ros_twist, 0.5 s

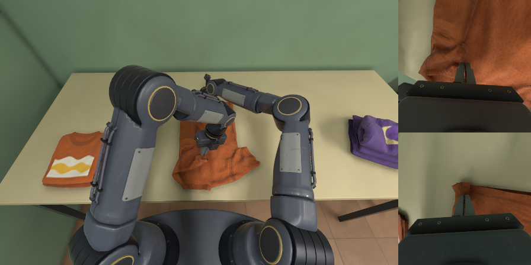R 691 43 26, 34 53 -78, 22 -85 -48, 3. L 409 -20 33, -8 25 -96, 30 -92 -26, 3. Base. Head 0 54. Camera 47 -1 680, 58 0 -81, 0 -100 0

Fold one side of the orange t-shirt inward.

right_twist: {linear: {x: 0.002, y: -0.001, z: 0.000}, angular: {x: 0.00, y: -0.01, z: -0.02}}
right_gripper: {position: 0.000}
left_twist: {linear: {x: 0.012, y: -0.015, z: -0.005}, angular: {x: -0.02, y: 0.01, z: 0.48}}
left_gripper: {position: 0.000}
cmd_vel: {linear: {x: 0.000, y: 0.000}, angular: {z: 0.000}}
head: {pan: 0.00, tilt: 0.00}
